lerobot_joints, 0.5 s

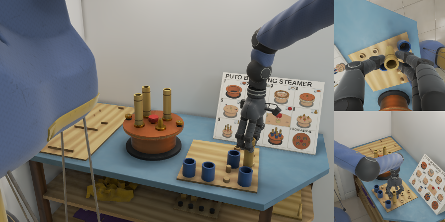R joints 91 61 -123 108 -60 -9 -30, 627 -450 136, 0 0 -100, -97 26 0, 23, tips 0 -22 176, 15 24 178, -15 24 178. Torso joints 905. Base. Camera -397 -613 696, 83 39 -40, 43 -90 0
{"j1.pos": 91.3, "j2.pos": 60.9, "j3.pos": -122.7, "j4.pos": 108.4, "j5.pos": -59.9, "j6.pos": -9.4, "j7.pos": -30.2, "grip.pos": 15, "thumb_x.pos": 0.0, "thumb_y.pos": -21.6, "thumb_z.pos": 175.8, "index_x.pos": 15.2, "index_y.pos": 23.7, "index_z.pos": 177.5, "middle_x.pos": -15.2, "middle_y.pos": 23.9, "middle_z.pos": 177.5, "t1.pos": 904.7, "forward.pos": 0.0, "left.pos": 0.0, "turn_left.pos": 0.0}

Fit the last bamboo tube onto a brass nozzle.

{"j1.pos": 96.3, "j2.pos": 58.1, "j3.pos": -121.1, "j4.pos": 113.8, "j5.pos": -65.5, "j6.pos": -7.1, "j7.pos": -29.5, "grip.pos": 5, "thumb_x.pos": 0.0, "thumb_y.pos": -9.5, "thumb_z.pos": 170.8, "index_x.pos": 15.2, "index_y.pos": 12.0, "index_z.pos": 173.8, "middle_x.pos": -15.2, "middle_y.pos": 12.4, "middle_z.pos": 173.7, "t1.pos": 900.7, "forward.pos": 0.0, "left.pos": 0.0, "turn_left.pos": 0.0}
